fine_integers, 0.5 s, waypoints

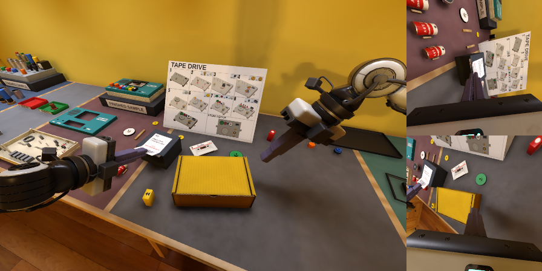R 407 -239 132, 16 45 -88, -17 -87 -47, 0. L 522 121 96, 70 -50 -51, 42 -30 86, 0. Base. Camera 152 -15 458, 75 -13 -65, -17 -99 0
40738,-23874,13215,-26436,2788,-1556,0,52211,12109,9552,19200,9929,5634,7,0,0,0

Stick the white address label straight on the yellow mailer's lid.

40818,-23875,13194,-26437,2794,-1543,0,51703,12521,12317,19375,10035,5540,0,-11,-1,-3
